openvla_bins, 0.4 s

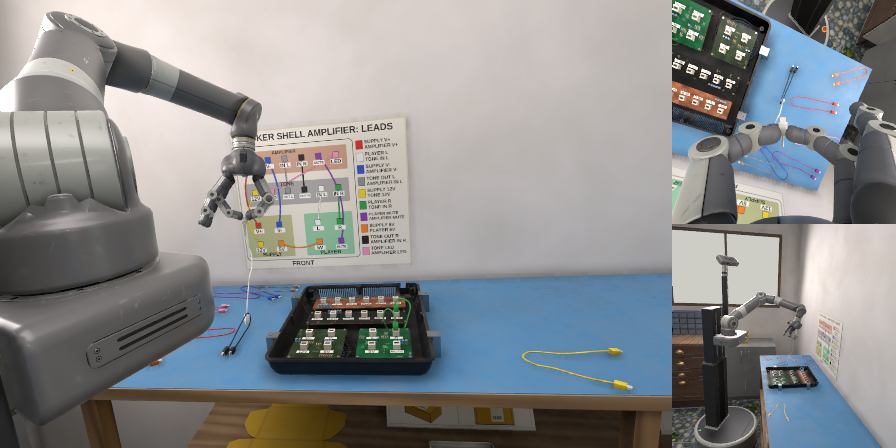R -235 -14 945, 3 100 -9, -98 1 -18, 4, tips 0 -16 158, 30 94 176, 0 12 160, -30 94 176. Base. Camera 437, -8 -98 -19

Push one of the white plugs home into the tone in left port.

131 128 124 131 215 148 0 128 130 127 128 128 128 128 126 126 128 128 128 128 128 128
